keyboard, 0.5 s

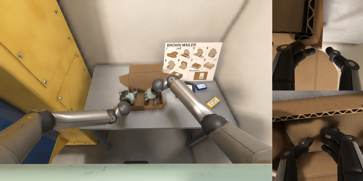R 107 765 473, -8 97 23, -100 -7 -7, 17, tips 0 -20 146, 23 20 149, 0 15 147, -23 15 147. L -50 708 489, 6 55 83, -100 1 7, 23, tips 0 28 146, 23 -14 142, 0 -12 140, -23 -36 147. Base. Head 0 54. Camera 1642, 0 81 58, 100 0 0

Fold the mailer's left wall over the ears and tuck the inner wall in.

R> d1 r1 s1 x2 index 0 -8 -1 L> r2 s1 z10 thumb 0 -1 -1 index 0 -4 2 middle 0 -7 3 ring 0 4 0
